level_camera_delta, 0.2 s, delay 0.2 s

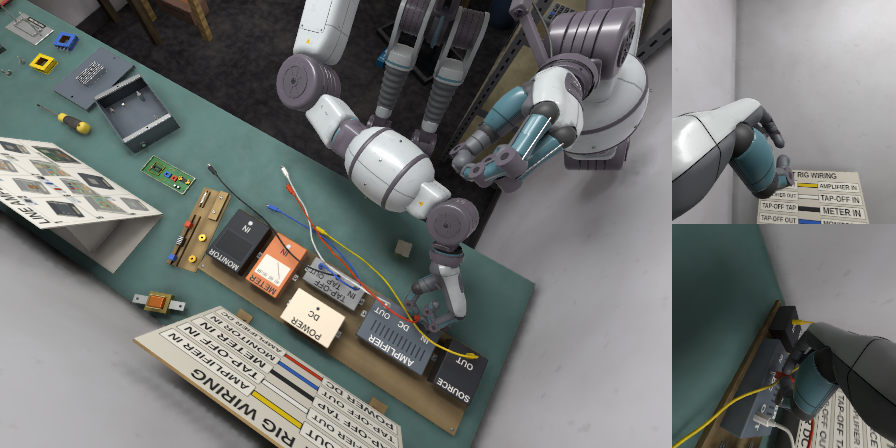R 198 761 38, -59 67 -46, 68 11 -72, 0, tips 24 45 133, 27 70 136, 9 56 79. L 155 340 179, -71 52 -47, 3 70 72, 5, tips 24 -40 133, 27 -77 135, 8 -54 93. Base. Camera 1650, 2 94 33, 100 -3 0

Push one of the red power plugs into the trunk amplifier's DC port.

R500500500498500502500t502504498i501494496m500500500 L500500500500500500501t500501500i500500500m501500500
